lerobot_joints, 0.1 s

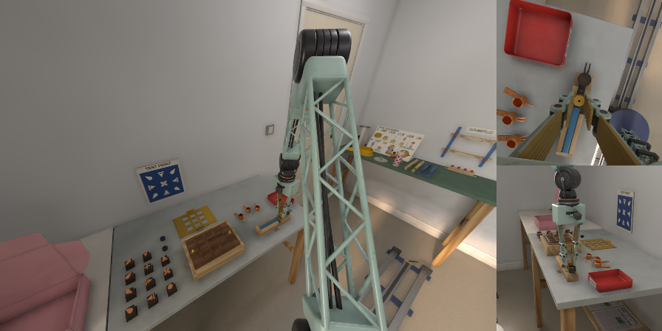R joints 37 40 118 0 22 -134, 564 -407 81, 0 0 -100, -99 -12 0, 23. Torso joints 145. Camera 57 161 801, 74 -48 -48, -54 -84 0
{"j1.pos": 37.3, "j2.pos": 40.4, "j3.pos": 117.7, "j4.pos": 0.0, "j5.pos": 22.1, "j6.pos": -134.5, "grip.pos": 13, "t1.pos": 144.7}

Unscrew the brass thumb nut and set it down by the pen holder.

{"j1.pos": 37.3, "j2.pos": 40.3, "j3.pos": 117.7, "j4.pos": -0.2, "j5.pos": 22.1, "j6.pos": -155.4, "grip.pos": 0, "t1.pos": 144.7}
